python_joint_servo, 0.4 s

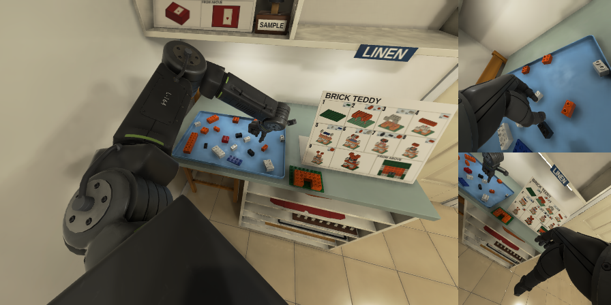R joints 5 98 29 142 101 -72 35, 351 -241 296, 0 0 -100, 92 39 0, 81, tips 13 -10 103, 18 89 104, 3 90 105, -11 90 102, -24 88 86. L joints 109 40 -131 99 68 -78 124, 556 293 81, 0 0 -100, -47 -88 1, 14, tips 12 -21 104, 13 -58 105, 5 -37 62, -8 -34 55, -18 -33 50. Torso joints 633. Base. Head 43 49. Camera 110 53 541, 48 45 -75, 68 -73 0
right.servo_j([0.079, 1.713, 0.499, 2.474, 1.757, -1.257, 0.615])
right.gripper.move(0.081)
right.move_thumb(0.013, -0.010, 0.103)
right.move_index(0.018, 0.089, 0.104)
right.move_middle(0.003, 0.090, 0.105)
right.move_ring(-0.011, 0.090, 0.102)
right.move_little(-0.024, 0.088, 0.086)
left.servo_j([1.910, 0.703, -2.290, 1.720, 1.179, -1.369, 2.171])
left.gripper.move(0.014)
left.move_thumb(0.012, -0.021, 0.104)
left.move_index(0.013, -0.058, 0.105)
left.move_middle(0.005, -0.037, 0.062)
left.move_ring(-0.008, -0.034, 0.055)
left.move_little(-0.018, -0.033, 0.050)
torso.move(0.633)
base.move(0.000, 0.000, 0.000)
head.move(0.749, 0.849)

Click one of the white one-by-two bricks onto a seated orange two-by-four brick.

left.servo_j([1.854, 0.771, -2.293, 1.561, 1.176, -1.339, 2.118])
left.gripper.move(0.015)
left.move_thumb(0.012, -0.020, 0.105)
left.move_index(0.013, -0.059, 0.105)
left.move_ring(-0.008, -0.034, 0.056)
head.move(0.747, 0.849)
